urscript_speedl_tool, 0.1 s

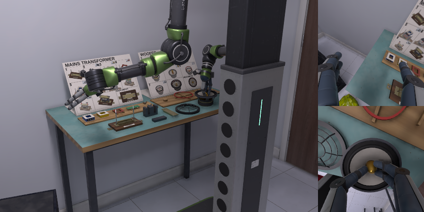R 265 591 1782, 4 100 6, 49 -7 87, 12, tips 0 -15 144, 12 14 146, -12 14 146. L -348 468 1352, -63 61 47, 53 -10 84, 126, tips 0 75 145, 12 -74 147, -12 -74 147. Base. Camera 659, 0 35 94, 100 1 0

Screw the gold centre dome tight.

speedl(in_tool([0.004, -0.004, 0.001, 0.01, -0.15, 2.05]), a=5) # right
rq_move(255) # right
set_thumb([0.000, 0.000, 0.000]) # right
set_index([0.000, 0.000, 0.000]) # right
set_middle([0.000, 0.000, 0.000]) # right
speedl(in_tool([0.000, 0.000, 0.000, 0.00, 0.00, 0.00]), a=5) # left
rq_move(0) # left
set_thumb([0.000, 0.000, 0.000]) # left
set_index([0.000, 0.000, 0.000]) # left
set_middle([0.000, 0.000, 0.000]) # left
set_base([0.000, 0.000, 0.00])
